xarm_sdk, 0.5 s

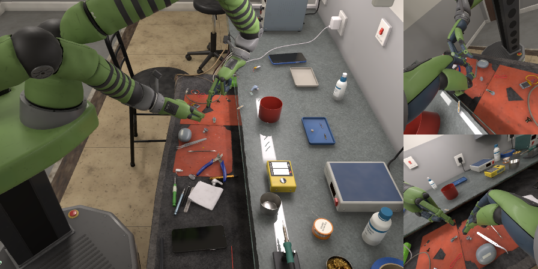R 224 573 122, -7 76 -64, 100 9 0, 4, tips 17 28 146, 15 59 143, 6 34 82. L 228 712 116, 1 -5 -100, -12 99 -5, 0, tips 35 -91 108, 30 -119 143, 6 -30 68. Camera 909 -84 895, -52 52 -68, 71 71 0
right.set_servo_cartesian([223.6, 572.7, 121.9, -179.8, -49.9, 95.2])
right.set_gripper_position(26)
right.move_thumb(17.2, 27.8, 146.4)
right.move_index(15.4, 58.8, 143.3)
right.move_middle(6.1, 34.1, 82.2)
left.set_servo_cartesian([227.7, 712.0, 116.4, -176.9, 0.0, -172.8])
left.set_gripper_position(0)
left.move_thumb(34.6, -90.9, 108.5)
left.move_index(29.8, -118.9, 143.5)
left.move_middle(5.5, -29.8, 67.7)

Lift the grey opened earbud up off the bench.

right.set_servo_cartesian([223.7, 573.4, 75.3, -179.8, -49.9, 95.2])
right.set_gripper_position(19)
right.move_thumb(15.8, 22.3, 145.0)
right.move_index(15.3, 58.6, 143.2)
right.move_middle(6.1, 33.6, 82.6)
left.set_servo_cartesian([228.2, 712.2, 69.4, -176.9, 0.0, -172.8])
left.move_thumb(35.0, -90.7, 108.4)
left.move_index(30.1, -119.1, 143.7)
left.move_middle(5.6, -29.6, 68.0)
